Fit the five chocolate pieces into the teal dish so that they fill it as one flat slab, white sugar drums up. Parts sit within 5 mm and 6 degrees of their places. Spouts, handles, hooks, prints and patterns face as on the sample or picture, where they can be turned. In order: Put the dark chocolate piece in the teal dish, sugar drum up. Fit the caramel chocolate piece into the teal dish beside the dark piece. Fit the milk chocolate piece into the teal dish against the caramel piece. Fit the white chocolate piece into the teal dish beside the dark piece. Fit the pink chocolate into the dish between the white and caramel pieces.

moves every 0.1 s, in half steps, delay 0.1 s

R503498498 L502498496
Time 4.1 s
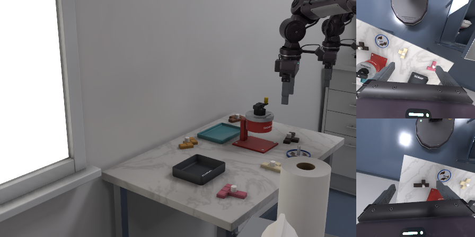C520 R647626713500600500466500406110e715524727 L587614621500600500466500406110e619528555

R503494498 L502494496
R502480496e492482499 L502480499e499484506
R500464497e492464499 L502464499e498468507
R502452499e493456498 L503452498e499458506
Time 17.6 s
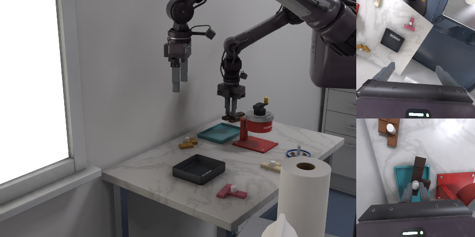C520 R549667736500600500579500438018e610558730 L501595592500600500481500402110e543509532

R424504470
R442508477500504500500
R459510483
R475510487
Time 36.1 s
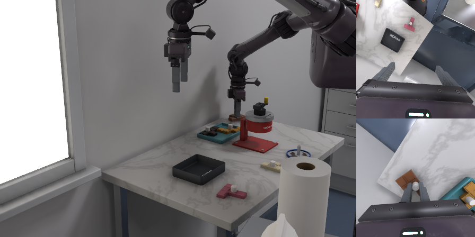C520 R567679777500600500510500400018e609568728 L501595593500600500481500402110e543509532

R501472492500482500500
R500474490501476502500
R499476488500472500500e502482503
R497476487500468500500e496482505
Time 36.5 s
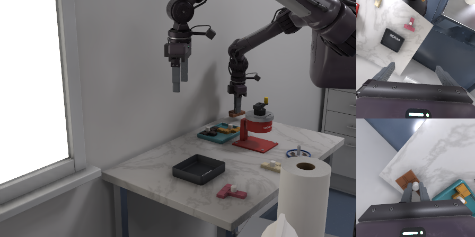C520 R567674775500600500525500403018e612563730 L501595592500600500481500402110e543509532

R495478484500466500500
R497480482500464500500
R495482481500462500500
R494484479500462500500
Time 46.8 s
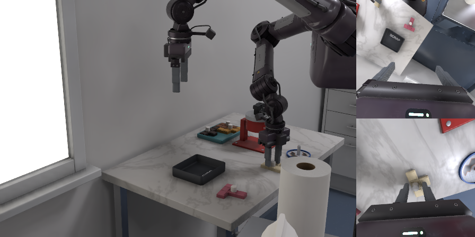C520 R583683645500600500582500557024e585579712 L501595592500600500481500402110e543509532

hold
R502498499
hold
hold
R500486500
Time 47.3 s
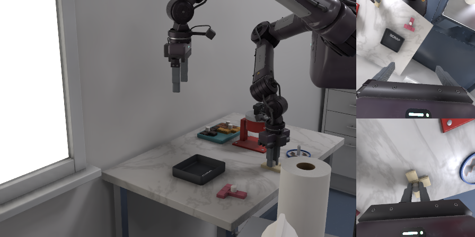C520 R584683645500600500583500556018e585579712 L501595592500600500481500402110e543509532

R498472501
R492460506
R485454514
R471454525e503460520
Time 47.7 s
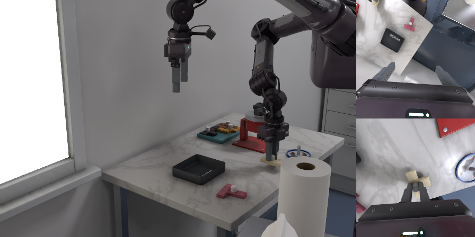C520 R581675647500600500582500557018e585574715 L501595592500600500481500402110e543509532

R458458537e508454524
R444466548
R434476558
R430486566
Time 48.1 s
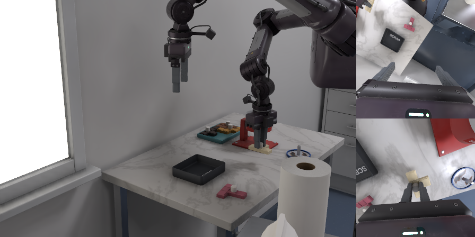C520 R569668657500600500582500557018e589565720 L501595592500600500481500402110e543509532

R429492572
R433496577
R438498580
R446498584501498502500e513480510
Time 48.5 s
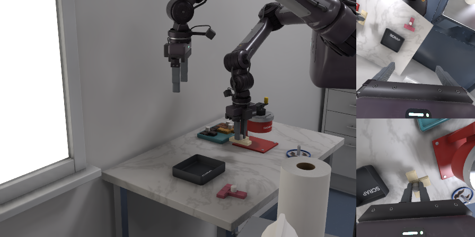C520 R553667674501600500582500557018e594561724 L501595592500600500481500402110e543509532

R451496588
R459498592
R464500594
R468500590
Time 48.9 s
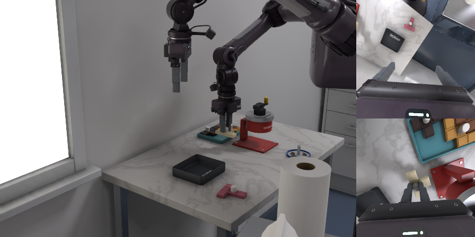C520 R542667697500600500582500557018e597558726 L501595593500600500481500402110e543509532

R476500584
R481504570
R484508555
R490510536
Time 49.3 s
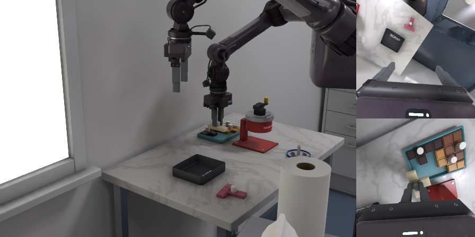C520 R538669711500600500582500557018e598558726 L501595593500600500481500402110e543509532

R494512522
R499510511
R501506504
R502504499
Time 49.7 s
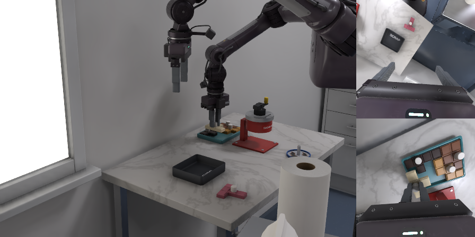C520 R536671715500600500582500557018e597559726 L501595592500600500481500402110e543509532

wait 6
R502496496
hold
hold
hold
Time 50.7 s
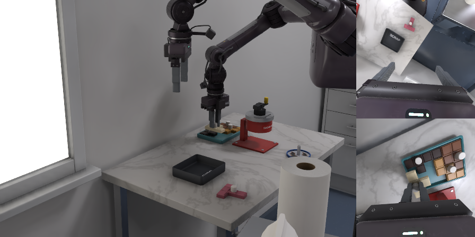C520 R536672714500600500582500557018e597559726 L501595593500600500481500402110e543509532

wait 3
R502504499
R503510500500498500500
R503516500e484504492
R502520499
R500520497
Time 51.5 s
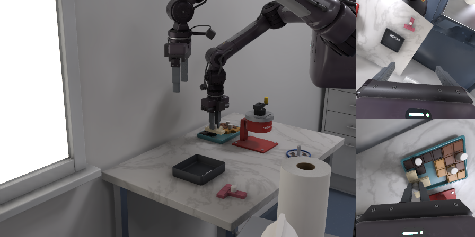C520 R537675715500600500581500558018e595560725 L501595593500600500481500402110e543509532

R503520498
R503516498
R502514499
R502512499
